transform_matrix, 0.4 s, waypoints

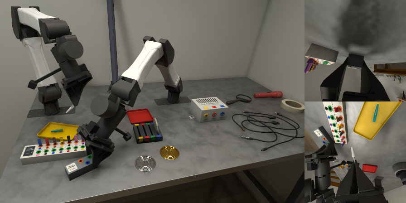R 267 -180 149, 18 36 -92, -95 -18 -25, 2. L 433 -132 22, 24 -65 -72, 93 36 -1, 40. Camera 940 -115 515, -83 28 -48, 29 96 6
right matrix: 0.251 -0.951 0.179 0.267 -0.917 -0.175 0.358 -0.180 -0.309 -0.254 -0.917 0.149; gripper: 0.002
left matrix: -0.266 0.933 0.244 0.433 0.672 0.361 -0.647 -0.132 -0.691 -0.008 -0.723 0.022; gripper: 0.040

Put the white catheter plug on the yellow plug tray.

right matrix: 0.288 -0.941 0.174 0.253 -0.942 -0.246 0.230 -0.194 -0.174 -0.230 -0.957 0.121; gripper: 0.000
left matrix: -0.255 0.929 0.267 0.439 0.651 0.369 -0.664 -0.140 -0.715 0.004 -0.699 0.020; gripper: 0.029
